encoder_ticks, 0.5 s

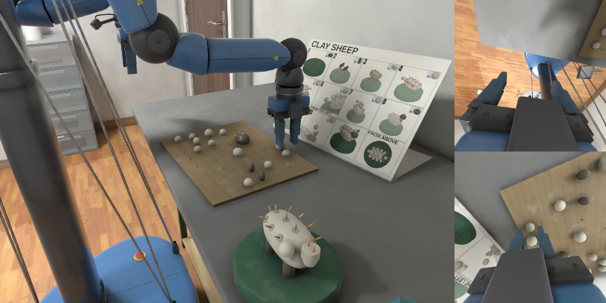R joints 2 11 73 -1 -85 93, 501 -230 58, 0 -1 -100, -100 7 0, 31. L joints 0 -40 142 0 -106 0, 177 216 201, -7 0 -100, 0 -100 0, 94. Torso joints 831. Base. Camera 59 -916 454, 32 82 -47, 92 -38 -4
2067,2178,2883,2042,1082,3101,31,2045,1590,3665,2046,842,2052,94,831,0,0,2048

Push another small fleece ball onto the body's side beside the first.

2067,2182,2858,2043,1105,3102,31,2045,1591,3665,2046,841,2052,94,831,0,0,2048
